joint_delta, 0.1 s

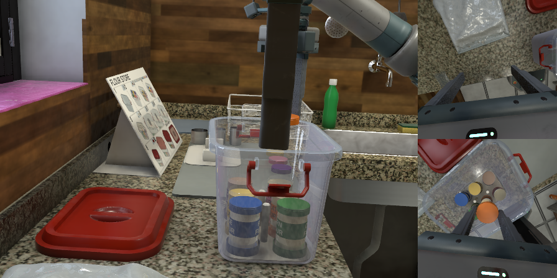R joints 123 -1 -99 95 -58 79 -53, 461 137 245, 0 0 -100, -60 -80 0, 58. L joints 148 71 -125 95 -72 109 -159, 481 555 310, 0 0 -100, 0 -100 0, 128. Torso joints 629. Base. Camera 485 1005 392, 13 -96 -23, -99 -14 4

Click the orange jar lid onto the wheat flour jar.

R494502498514490483510490 L500500500499500500500500 B500500500
